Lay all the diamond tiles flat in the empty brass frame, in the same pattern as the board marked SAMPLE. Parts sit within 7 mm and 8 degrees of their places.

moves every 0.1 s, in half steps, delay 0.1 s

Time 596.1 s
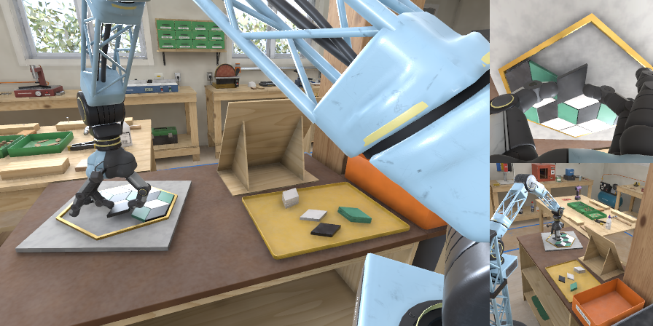C523 R411600408500600500400500497038t500467658i530611668m500529660r470611668e472458343

R497506498
R495512496
R497514498502500501500
R500512500
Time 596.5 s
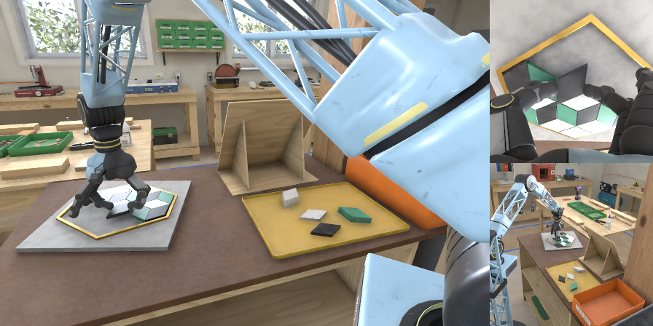C523 R411601408500600500400500497038t500467658i530611668m500529660r470611668e472459343

R502510501
R502508501
R502504504
R504502505
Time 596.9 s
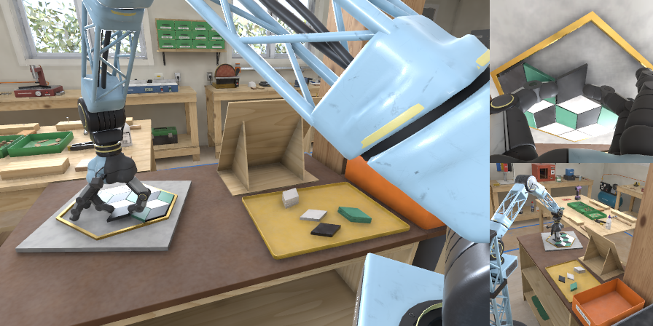C523 R411604408499600501400499497038t500467658i530611668m500529660r470611668e471459343

R504500505
hold
hold
R500500500
